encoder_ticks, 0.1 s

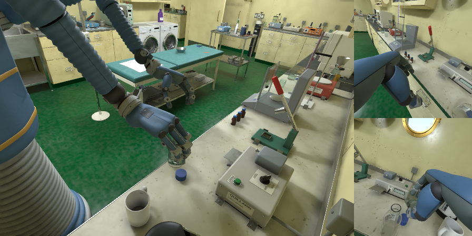R joints 118 -10 18 91 61 56 -16, 864 -166 1038, 47 -8 -88, 65 -64 41, 56, tips 26 33 198, 37 113 200, 7 116 200, -22 109 194. L joints 113 24 28 87 10 15 1, 898 183 1044, 25 -59 -77, -92 -39 0, 104, tips 26 -9 198, 37 -139 200, 7 -140 200, -22 -141 194. Torso joints 398. Camera 801 -706 1541, 8 83 -56, 100 -5 6
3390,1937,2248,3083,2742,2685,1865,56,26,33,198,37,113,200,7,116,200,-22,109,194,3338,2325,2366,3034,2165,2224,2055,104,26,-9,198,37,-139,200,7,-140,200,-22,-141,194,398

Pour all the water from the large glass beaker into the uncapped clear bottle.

3372,1896,2242,3049,2782,2732,1795,42,28,59,193,36,98,196,8,105,198,-22,109,194,3338,2326,2367,3034,2165,2224,2055,104,27,-9,198,37,-139,200,7,-140,200,-22,-141,194,399
